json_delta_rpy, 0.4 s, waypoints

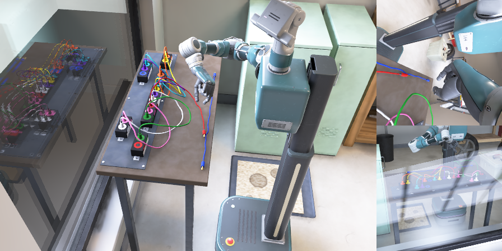R 327 -76 187, 17 54 -83, -95 32 1, 9, tips 15 30 124, 15 63 125, 6 44 74, -10 40 66, -22 39 59. Base. Camera 196 1061 1120, 12 -72 -69, -99 -16 0

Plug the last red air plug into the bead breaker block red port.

{"arm": {"position": {"x": -20.1, "y": 8.0, "z": -77.8}, "rotation": {"roll": 13.3, "pitch": -3.6, "yaw": 26.8}, "thumb": {"thumb_x": 0.2, "thumb_y": -0.3, "thumb_z": 0.0}, "index": {"index_x": -0.1, "index_y": 0.2, "index_z": 0.0}, "middle": {"middle_x": -0.1, "middle_y": 0.1, "middle_z": 0.2}, "ring": {"ring_x": 0.0, "ring_y": -0.1, "ring_z": 0.3}, "little": {"little_x": 0.5, "little_y": 0.0, "little_z": -0.4}}}
